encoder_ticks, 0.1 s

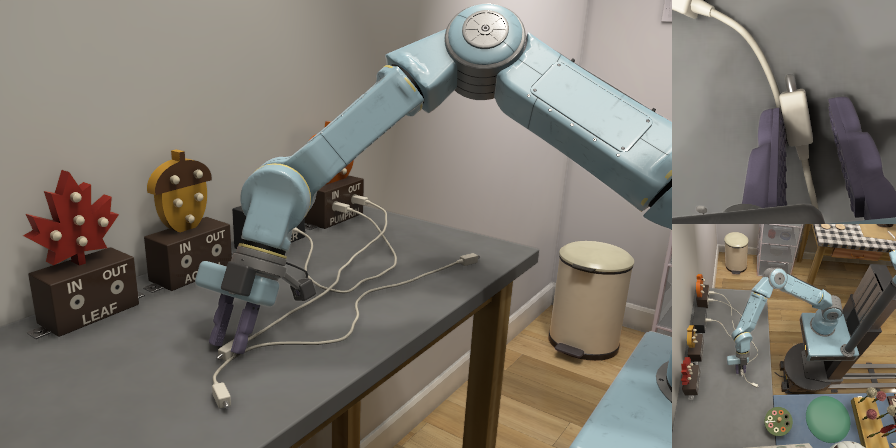R joints 6 58 49 93 -31 38 -67, 562 320 818, -5 49 -87, 99 11 0, 25. Torso joints 447. Camera 36 787 1222, 58 -74 -34, -78 -62 0
2115,2704,2608,3110,1696,2480,1289,25,447

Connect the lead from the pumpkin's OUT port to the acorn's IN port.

2115,2704,2608,3110,1696,2480,1289,0,447
